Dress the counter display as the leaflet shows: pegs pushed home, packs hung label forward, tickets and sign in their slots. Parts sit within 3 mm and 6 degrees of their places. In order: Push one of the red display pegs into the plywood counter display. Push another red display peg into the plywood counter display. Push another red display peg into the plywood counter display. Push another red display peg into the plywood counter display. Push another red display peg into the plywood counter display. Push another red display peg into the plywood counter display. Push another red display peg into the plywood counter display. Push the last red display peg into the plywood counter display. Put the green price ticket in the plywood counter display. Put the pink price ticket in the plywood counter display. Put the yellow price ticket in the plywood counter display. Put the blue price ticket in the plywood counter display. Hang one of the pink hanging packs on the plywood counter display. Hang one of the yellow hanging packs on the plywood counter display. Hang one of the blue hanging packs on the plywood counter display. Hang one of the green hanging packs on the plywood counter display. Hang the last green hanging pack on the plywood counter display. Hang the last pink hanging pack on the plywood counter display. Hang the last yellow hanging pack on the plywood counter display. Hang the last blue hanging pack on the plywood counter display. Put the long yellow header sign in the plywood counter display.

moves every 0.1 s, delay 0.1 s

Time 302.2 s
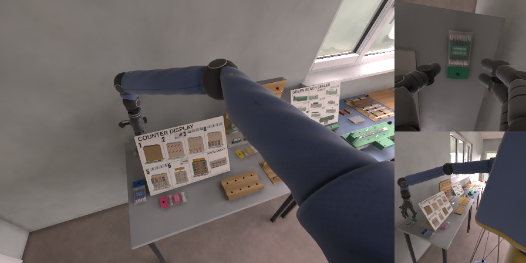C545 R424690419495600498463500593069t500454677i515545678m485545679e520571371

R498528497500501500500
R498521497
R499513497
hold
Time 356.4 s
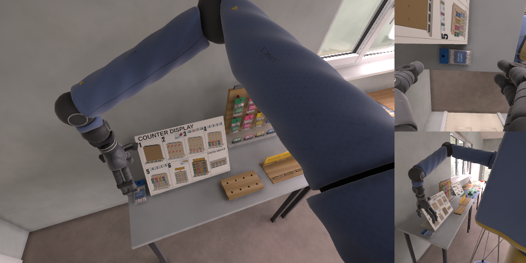C545 R432667351513599503530499404131t500423676i515576678m485576678e514530368

R497550505e492537503
R501537503
R502523501
R502511500
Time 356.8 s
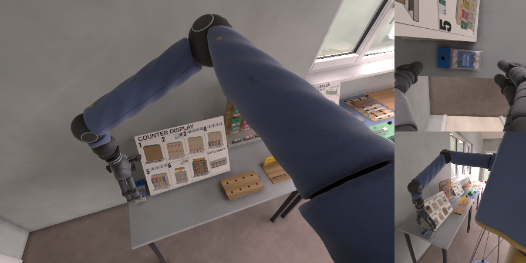C545 R432684353512599503530499404131t500423676i515576678m485576678e511542369

R501503499
hold
hold
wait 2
R500499499
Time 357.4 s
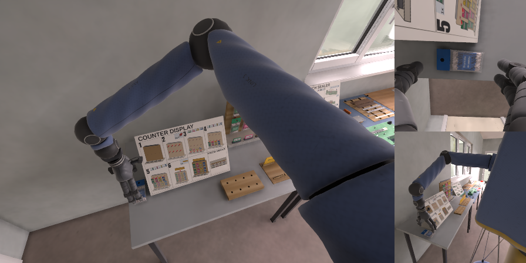C545 R432685353512599503530500404131t500423676i515576678m485576678e511543369

R501500499
hold
hold
R498506498
R496514498
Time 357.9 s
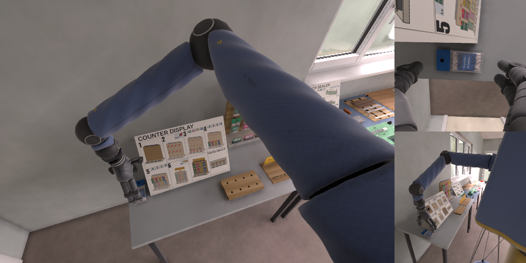C545 R432686353511599503530500404131t500423676i515576678m485576678e511544369

R498519499
R501520500
R503521499
R502519500
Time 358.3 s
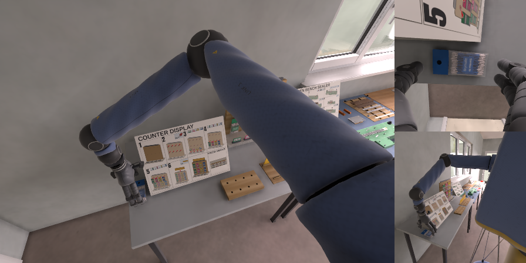C545 R432695353512599503530500404131t500423676i515576678m485576678e510551369

R502514500
R501509499
hold
R500500499
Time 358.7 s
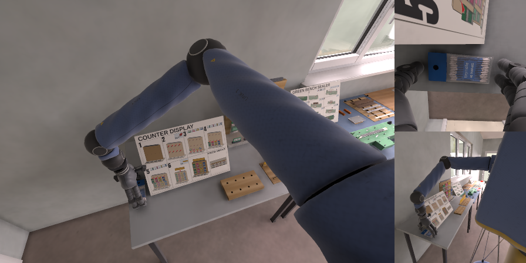C545 R432700353512599503530500404131t500423676i515576678m485576678e509554369

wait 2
Rt500505500i500496500m500495500
Rt500506500i500495500
Ri500495500m500495500
Ri500495500m500495500
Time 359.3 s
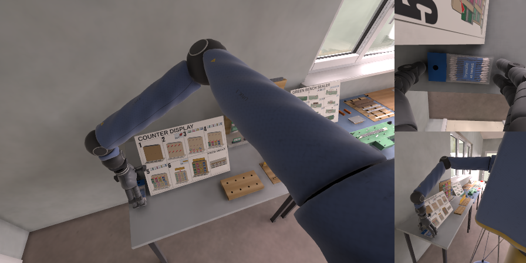C545 R432700353512599503530500404122t500428676i515572678m485572678e510554369

hold
Rt500502500
Rt500499500i500498500
Rt500501501i500497501m500496501
R500499498t500501501
R502499491t500503501
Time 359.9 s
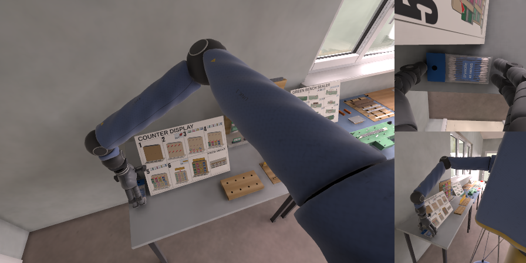C545 R432700353512599503530500404117t500428677i515568678m485569678e510554369

R505499484i500497500m500497500e504508502
R506499481e509519504
R506500481t500503500e509518503
R506500480i500501500m500501500e503510501
